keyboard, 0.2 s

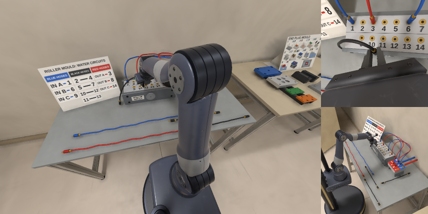R -116 447 573, -27 85 46, 86 -1 51, 15. Base. Head -11 50. Camera 1425, 0 77 64, 100 0 0

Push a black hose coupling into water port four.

> a1 w19 i4 e7 j2 x15
